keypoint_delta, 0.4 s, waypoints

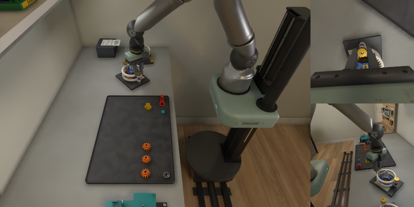R -82 579 805, 0 100 0, -82 0 -58, 22. Base. Camera 662, 0 71 71, 100 -1 0

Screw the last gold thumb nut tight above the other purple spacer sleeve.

R500500500494500489505500512 B500500500
